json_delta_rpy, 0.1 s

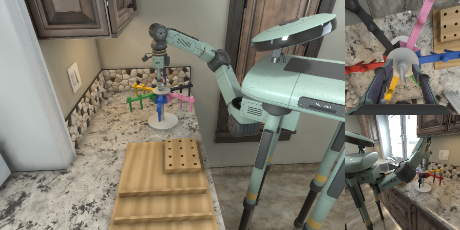R 643 59 230, 0 0 -100, -42 91 0, 47. Base. Camera 27 841 654, 49 -70 -52, -83 -56 -2

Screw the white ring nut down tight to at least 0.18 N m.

{"arm": {"grip": 0.17}}
